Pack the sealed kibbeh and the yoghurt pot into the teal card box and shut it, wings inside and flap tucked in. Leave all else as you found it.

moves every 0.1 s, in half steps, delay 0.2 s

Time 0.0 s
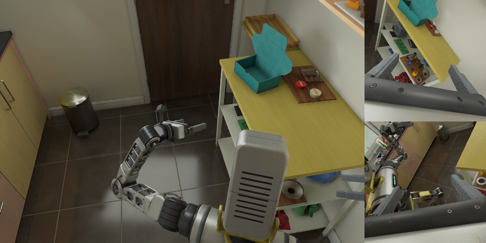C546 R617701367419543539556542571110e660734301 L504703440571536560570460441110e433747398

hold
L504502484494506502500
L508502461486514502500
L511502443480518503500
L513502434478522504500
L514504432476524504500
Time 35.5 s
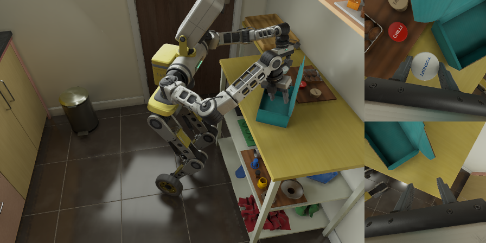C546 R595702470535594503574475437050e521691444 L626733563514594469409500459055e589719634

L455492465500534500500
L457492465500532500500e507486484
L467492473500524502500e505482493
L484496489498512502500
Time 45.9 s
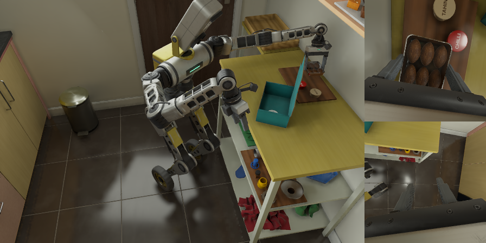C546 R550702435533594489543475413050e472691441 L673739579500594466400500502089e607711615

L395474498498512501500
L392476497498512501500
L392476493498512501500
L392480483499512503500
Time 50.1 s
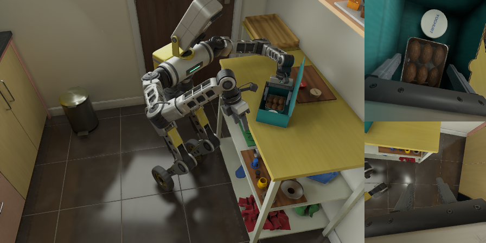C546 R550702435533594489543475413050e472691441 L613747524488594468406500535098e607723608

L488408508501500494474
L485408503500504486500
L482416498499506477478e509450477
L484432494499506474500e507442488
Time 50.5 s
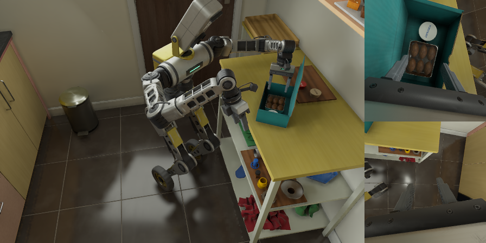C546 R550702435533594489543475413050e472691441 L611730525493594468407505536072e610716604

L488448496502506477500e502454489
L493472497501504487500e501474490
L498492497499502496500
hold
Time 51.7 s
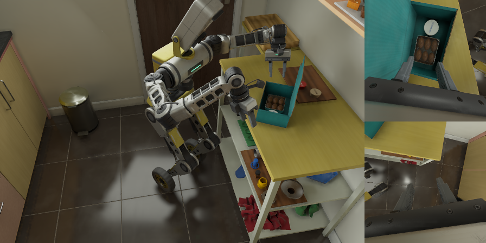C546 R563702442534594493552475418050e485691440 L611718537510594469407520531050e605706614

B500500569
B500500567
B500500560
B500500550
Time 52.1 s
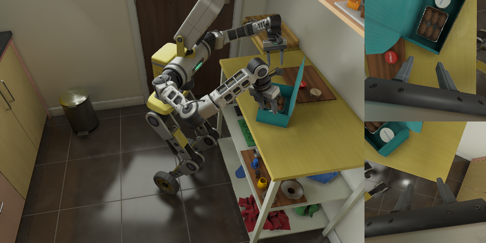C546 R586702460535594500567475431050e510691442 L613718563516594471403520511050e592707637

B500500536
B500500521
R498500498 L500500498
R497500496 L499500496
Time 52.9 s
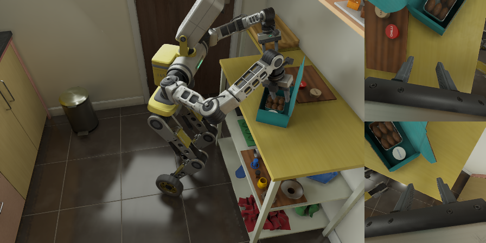C546 R597702472535594504575475439050e523691445 L612718577520594474402520500050e582707648

R502500500500498500500 L535474466502518498500e521474464
R514502502500490500500 L549462452502526498500e526462449
R527504506500478500500 L558456444501530496500e530458433
R536504509500472500500 L563452439501530494500e528456423
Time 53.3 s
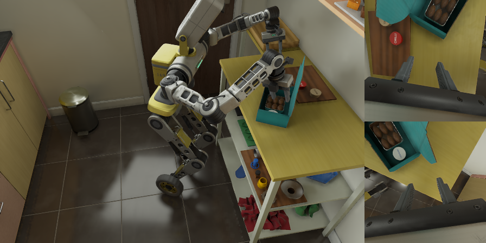C546 R599702472534594506578475443050e524691445 L620712569517594471403522514050e586701642

R540508510500470500500 L565456439501530494500
R548512511498470500500 L569476438499524494500
R553516512498474500500 L572500442499514496500
R550520510500486500500 L564514454500506498500
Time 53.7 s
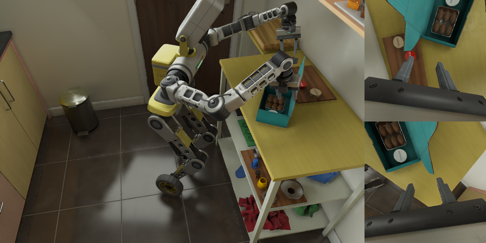C546 R607704474532594512588475460050e530690451 L633705558514594469408524532050e591693624

R539520506 L545518467
R521512503 L523512482
R509504503500500498500
hold
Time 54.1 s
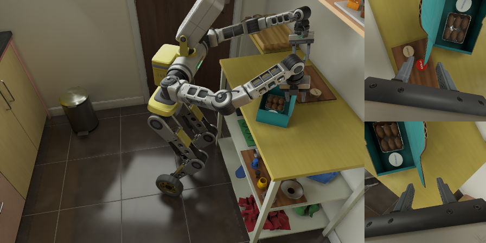C546 R615708476531594514590475465050e536690457 L643708550514594469409525534050e593692613

L500500500
R498502500500500502500 L500504500
R495518507503500508500 L493520497503500506500
R492538513504500512496 L489538496506500513496
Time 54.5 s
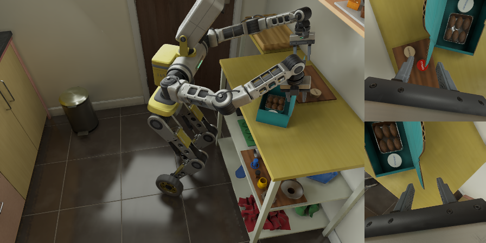C546 R615708476531594514591475466050e536691457 L643708550514594469409525534050e593692613

R492548515504500514500 L487546494506500515500
R492544513506502515500 L487544494504502515500
R493526509 L491526497504502510500
hold
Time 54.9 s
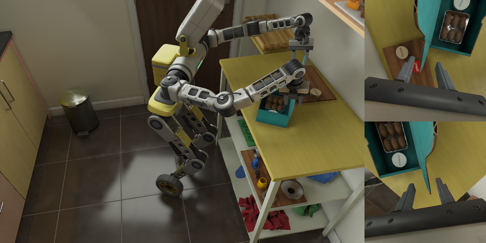C546 R614717479522596518592485464046e537695457 L640717549504596472408514535046e593695611

hold
R500498500500500500460 L500498500500500500460
R500500500500500500460 L500500500500500500460
R500500500500500500485 L500500500500500500460
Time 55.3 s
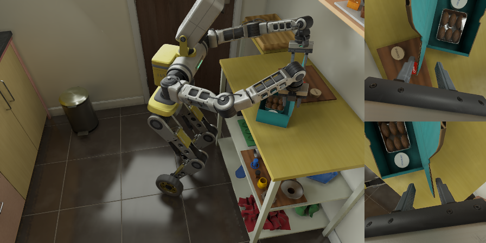C546 R613718479521596518592487464015e537695457 L640718549503596473407513536043e593696610

L500500500500500500488
hold
hold
R496500503502512498500 L496500501498486500500
R493502505504526497500 L490502502496472501500
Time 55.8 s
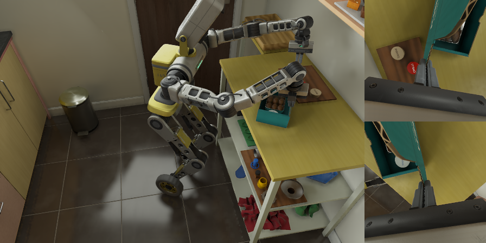C546 R613718479520596518592487464001e537695458 L640718549503596473408512536001e593696610

R491502507504534497500 L486502502494466501500
R491502507504536497500 L486502502494464501500
R491502509504538497500 L488502500494462503500
R489502510504538499500 L488502498494462503500
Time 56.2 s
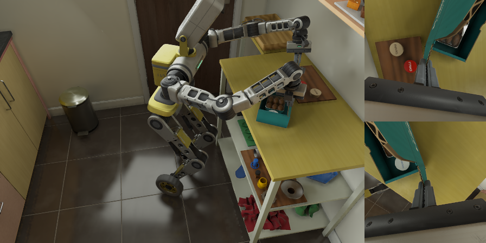C546 R611718481526595515582487444001e535697454 L638718549509595472402513512001e593698616

R491502509506538499500 L488502498494462503500
R492502511506538499500 L488502498494464503500
R492502511504536497500 L487502496494464503500
R494502511504536497500 L487502496494462501500
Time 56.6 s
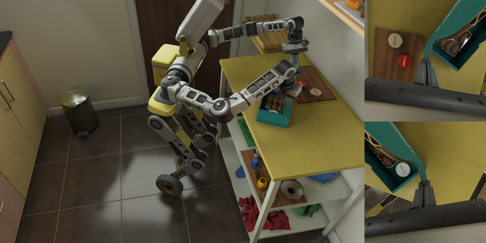C546 R609718482530595511565489425001e532698451 L635718549515595472401511487001e593699620

R494502513506538499500 L487500494494462501500
R496500513506538499500 L487500494494462503500
R496500513504536499500 L489500494494464503500
R496500513504536499500 L489500494496464503500
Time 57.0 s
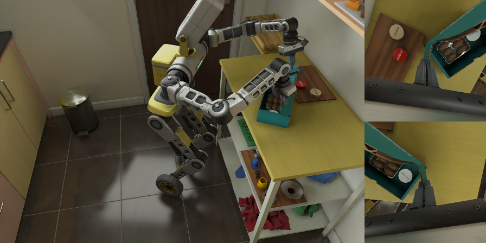C546 R608719485534594506541491409001e532698450 L632719548522594473409510460001e593699621

R496500515504538499500 L489500492496462503500
R498502514504538497500 L489502492494462501500
R498502514504536497500 L491502491494464501500
R498500514506536497500 L490500489494464501500
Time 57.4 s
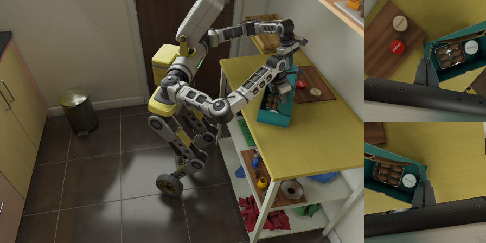C546 R607719487536593499514494401001e533697452 L630719547527594477424506436001e593699620

R498502514506536497500 L490502489494464501500
R498502514503536493500 L488502490493464497500
R497504517502536489500 L487504492491464493500
R493508517502534486500 L485508494488466490500
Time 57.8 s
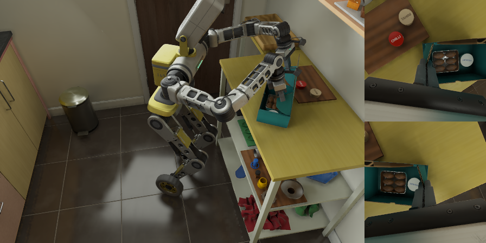C546 R607719490537593492486497401001e534696454 L628719545533593482444503417001e593698618

R488512516499528480500 L481512497485472484500
R484516515496522474500 L480516499484478478500
R482520513493514469500 L478520503485484472500
R480524511491506467500 L477524506485492470500
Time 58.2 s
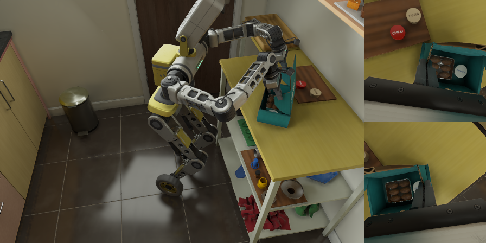C546 R605721494547587482463500407001e534698452 L624721544547587482465500406001e593701621

R479528507487502468500 L479526509487498468500
R481528505485498468500 L481528509491502467500
R482530503483496470500 L483530509493506467500
R482530503483494470500 L485530510493506467500
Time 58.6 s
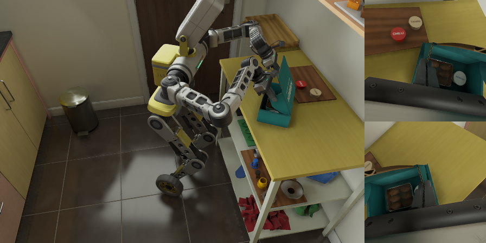C546 R600726496566570473460503409001e530703448 L619726545567570476469497405001e591706628

R484528501481494473500 L489528510495506468500
R488524500484494476500 L491524507498506472500
R494516499490496485500 L495514505497504482500
hold
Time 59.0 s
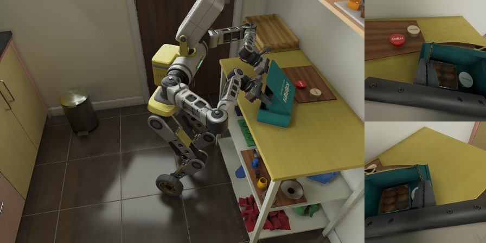C546 R597732497581549469465499406001e527708446 L616733547581550469464501407001e589713634

R500500500
hold
hold
hold
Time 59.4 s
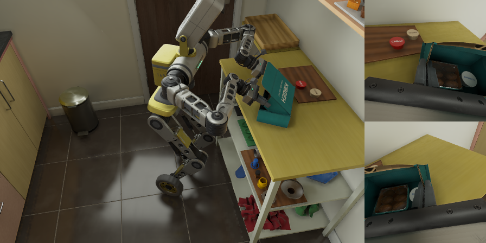C546 R596734497584545469466498406001e527709446 L616734547583545467463502407001e589714635

L500498500
L500498500500500500500
hold
L500498500
hold
hold
R500500500500500500517
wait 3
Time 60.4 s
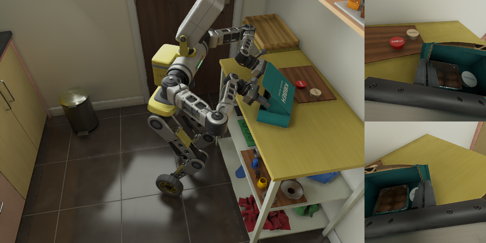C546 R596734497583546469466498406018e527709446 L616734547583546467462502407001e589714634

R492496501501496506500
R481490507504490515500
R473484510508484523500
R469482511509480529500
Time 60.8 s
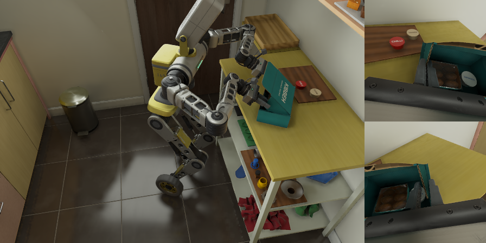C546 R595733497582549471468497405018e526707444 L616734547583546468462502407001e589713634

R469482497508476523500
R474486478504470512500
R480482463503468508497
R486468460508470511500
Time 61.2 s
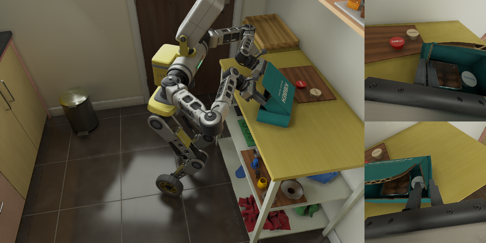C546 R588729496576564489488498401018e515704438 L616734547583546467462502407001e589713634

R497452466513482516494
R507440481516498522500e498464502
R513436494519508527500e531454517
R514434500519512529500
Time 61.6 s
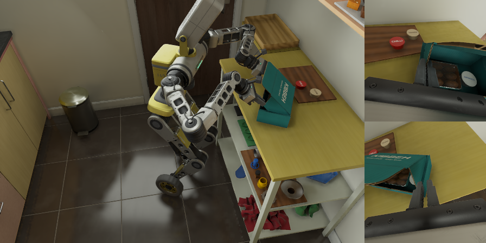C546 R587721490570571504501505400009e505700433 L616734547583546468463502407001e589713635

R516440512519512529491
R519446533519512529500
R522460559519510527500
R526478585516510524500
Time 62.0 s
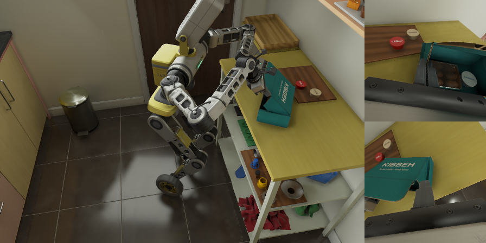C546 R590707491554583511490519402000e516691440 L616734547583546468463502407001e589713634

R528490599514510522500
R526494603513508520500
R526492603515508520500
R526492603515508520500
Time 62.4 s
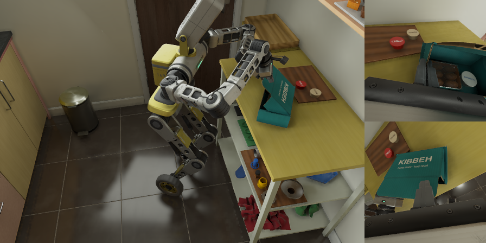C546 R596703510538591518479527406000e532685455 L616734547583546468463502407001e589713634

R522496602513508518500
R517500596513506516500
R504510574510504513500
R484522541
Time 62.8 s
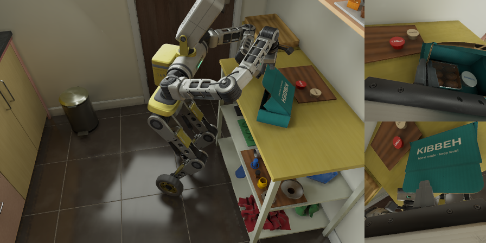C546 R601701533526593525469533411000e543682473 L616734547583546468463502407001e589713634

R478524516
hold
hold
hold
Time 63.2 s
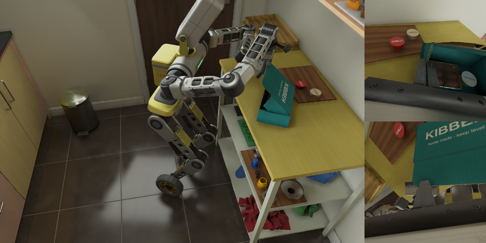C546 R598705541522593528467534412000e544683474 L616734547583546468463502407001e589713635

hold
L500498500500500498517
hold
hold
hold
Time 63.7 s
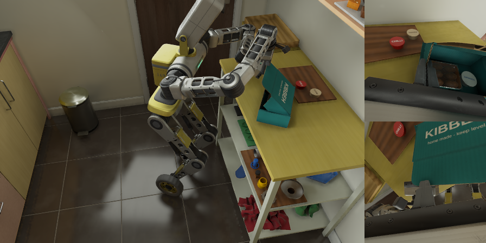C546 R598705541522593528467534412000e544683474 L616733547583545468463502407018e589713634

L498500500500500502500
L489494506504506512500
L478486512509514521500
L472482515512520524500
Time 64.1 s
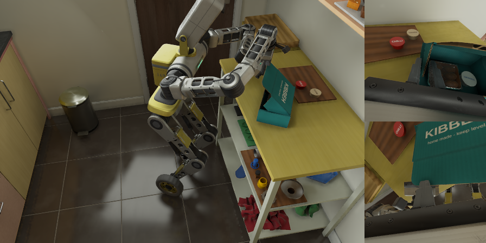C546 R598705541522593528467534412000e544683474 L615733548581549467461502408018e589712635

L475482518512522524506
L488484528509528517500
L506488538503534508516
L516492538498538502500
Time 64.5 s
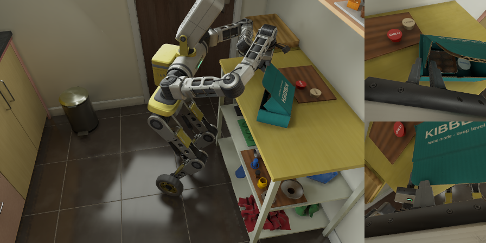C546 R598705541522593528467534412000e544683474 L610729553563564457442502418018e584707645

R498504502 L523492529496538503529
R489516506500502500500 L529494516492536503500
R479532507 L535498503490534504514
R473544510500500498500 L538500494488534504500
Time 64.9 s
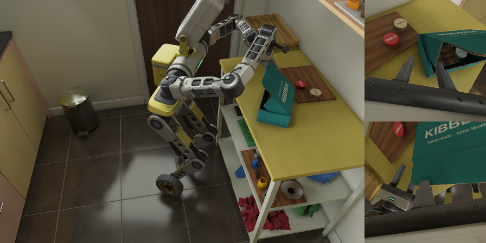C546 R597707541523593528466534412000e544684473 L615728558549564441424498435047e573708660

R471550511497500496500 L537500492486536504513
R473554510 L537500492486534504500
R475556510500502498500 L537502488486534504512
R479558507500502498500 L532502483485534504500
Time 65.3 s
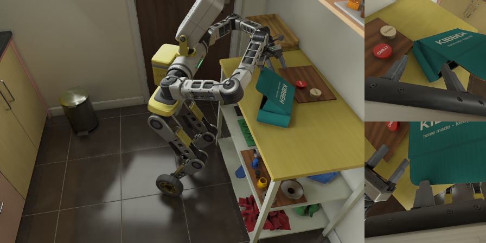C546 R591717544525593527467534412000e543688469 L623727557530558425411490457074e572710660

R483558507497502496500 L529504477485534504509
R485560506 L521506468486536504500e537518454
R488558504500500498500e498520490 L514510457486536504507
R492554503500500498500 L506512448486534504500
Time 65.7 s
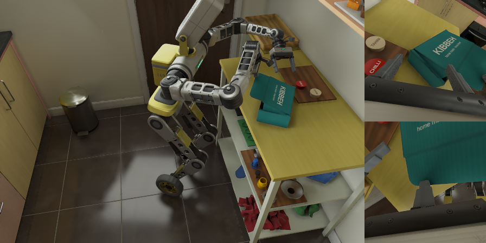C546 R586731545527593526466534412000e543694466 L630729551503549413403482486102e579715652

R494546501 L499514443486532504506
R496528501 L497518440486534504500
L497520440486532504500
L489534445490526504500
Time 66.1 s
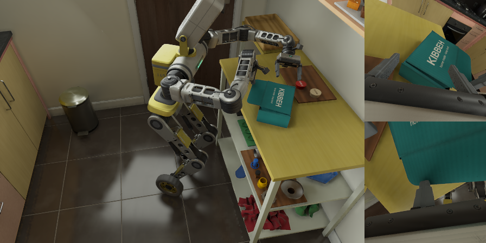C546 R585739546529592525466535412000e543697465 L630731540481540410403478511108e587721637

L485544456492520501492
L482544477
R500504500 L485536496498504500500
R500518500 L492520503
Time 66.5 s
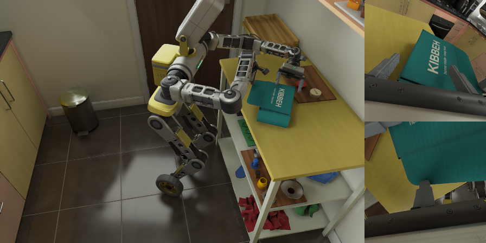C546 R585739546528592525466534412000e543697465 L627740531467534412406478527108e590726625

R500536500 L498508500
R506546497
R513548494
R521550491
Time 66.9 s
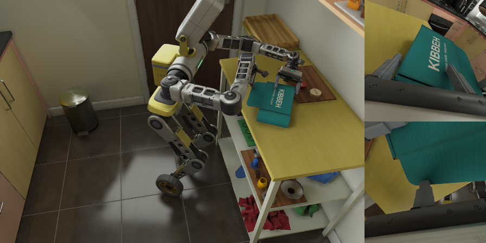C546 R586745546529592526466535412000e543700465 L626742531466534412406478528100e589728626

R523546490
R502520498
R477496508
R460496516
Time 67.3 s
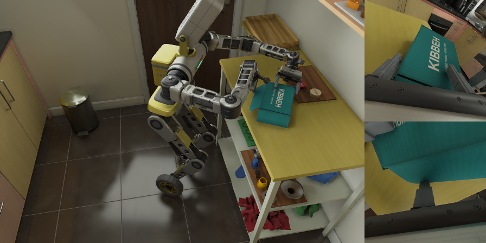C546 R588751544529592526467535412000e543704464 L625742531466534412407478528100e589728626

R456500519
R472502513
R490498504
hold
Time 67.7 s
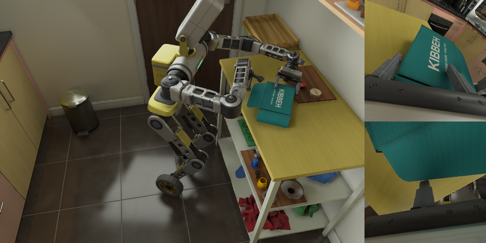C546 R581751548529592525466534412000e544704465 L626742531466534412407478528100e589728626

R500500500
R502500500
R515496494500498500500 L502498500503498506500
R526490488500496500500 L502496498506494513500
R528486485 L503490493508490523500
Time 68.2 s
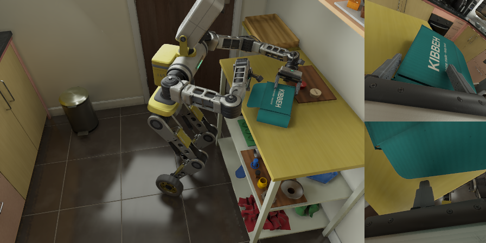C546 R581751547528593525467534412000e544703464 L626742531466534412407477527100e589728626

R525482490 L505486493511488529500
R531478489500500500500 L507486491513488532500
R536474486500500502500 L505486491513488532503
R540472484500500502500 L503486491511490531500
